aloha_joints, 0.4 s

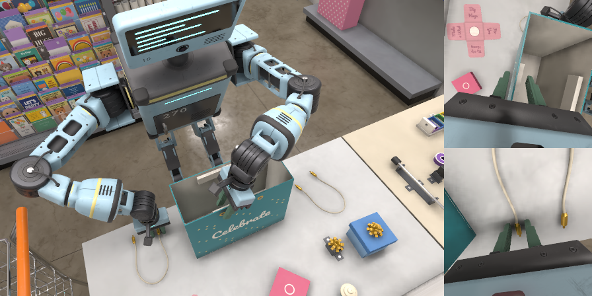R joints 123 53 -124 119 -101 63 72, 417 -262 12, 0 0 -100, -8 -100 0, 28. L joints 127 11 -87 74 -72 77 -28, 555 -50 267, 0 -39 -92, -100 1 -1, 35. Torso joints 404. Base. Camera 918 -173 1043, -57 21 -79, 41 91 -5
[2.215, 0.200, -1.521, 1.291, -1.251, 1.341, -0.485, 0.32, 2.153, 0.917, -2.161, 2.075, -1.766, 1.106, 1.262, 0.25, 0.404, 0.000, 0.000, 0.000]

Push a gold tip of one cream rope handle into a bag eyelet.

[2.212, 0.198, -1.519, 1.284, -1.247, 1.344, -0.488, 0.00, 2.151, 0.918, -2.161, 2.073, -1.768, 1.103, 1.261, 0.00, 0.404, 0.000, 0.000, 0.000]
